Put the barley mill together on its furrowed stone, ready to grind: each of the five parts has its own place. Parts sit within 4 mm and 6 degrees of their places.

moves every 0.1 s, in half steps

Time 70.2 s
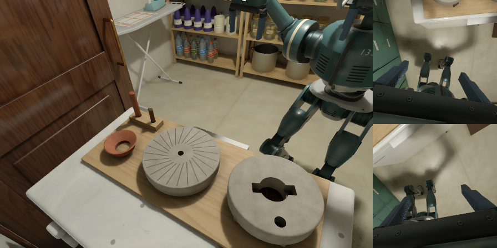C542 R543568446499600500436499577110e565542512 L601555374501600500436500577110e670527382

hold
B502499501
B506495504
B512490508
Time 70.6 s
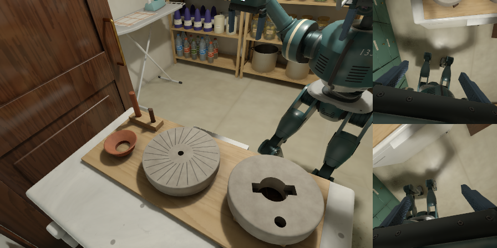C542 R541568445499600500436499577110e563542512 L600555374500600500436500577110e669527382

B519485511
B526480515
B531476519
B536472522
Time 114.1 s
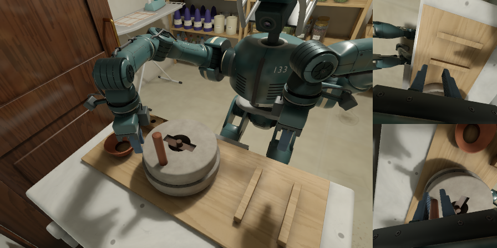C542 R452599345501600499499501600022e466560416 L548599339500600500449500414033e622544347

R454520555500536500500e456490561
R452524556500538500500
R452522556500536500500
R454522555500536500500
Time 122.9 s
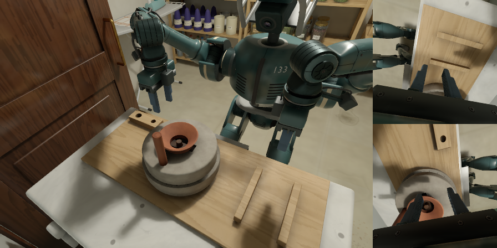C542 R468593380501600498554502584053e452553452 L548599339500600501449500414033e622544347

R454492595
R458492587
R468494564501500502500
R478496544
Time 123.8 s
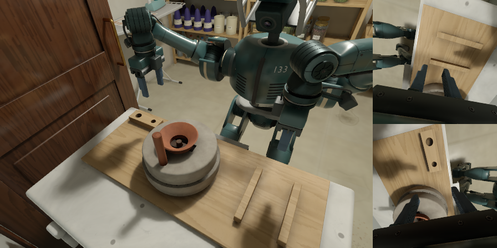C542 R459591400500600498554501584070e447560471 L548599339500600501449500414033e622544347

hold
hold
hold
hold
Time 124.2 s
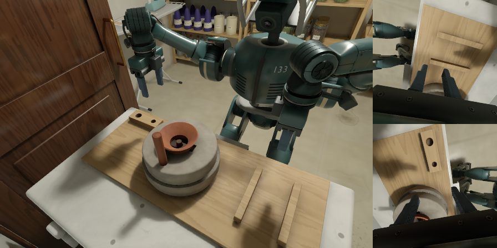C542 R459591400500600498554501584070e447560471 L548599339500600500449500414033e622544347

hold
hold
hold
hold
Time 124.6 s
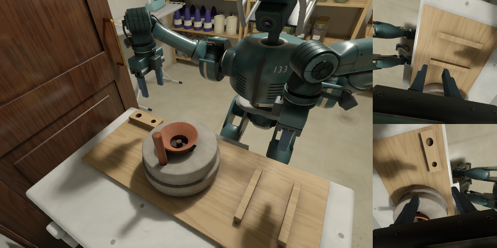C542 R459591400500600498554501584070e447560470 L548599339500600500449500414033e622544347

done
